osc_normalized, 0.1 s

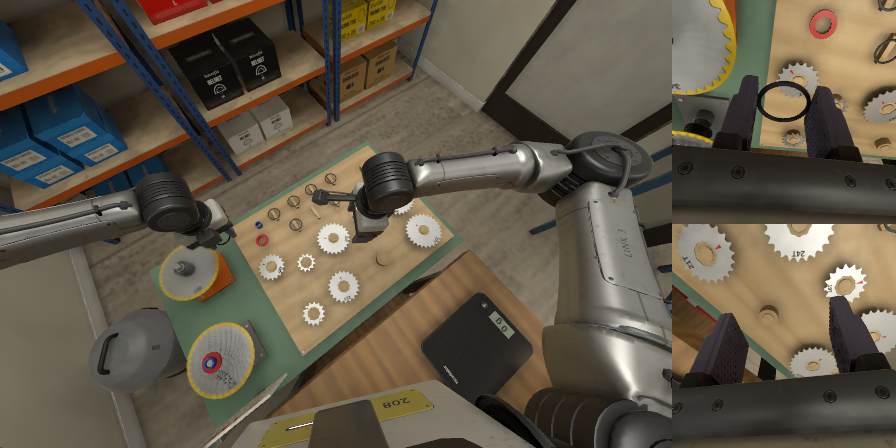R 390 -98 202, 2 17 -99, 100 -9 0, 68. L 429 226 182, 1 0 -100, 41 -91 1, 41. Base. Camera 215 -11 685, 35 -7 -93, -19 -98 0

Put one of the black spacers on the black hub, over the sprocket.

[0.000, 0.000, 0.000, 0.000, 0.000, 0.000, -0.46, -0.060, 0.137, -0.001, 0.000, 0.000, 0.000, 0.35, 0.000, 0.000, 0.000]
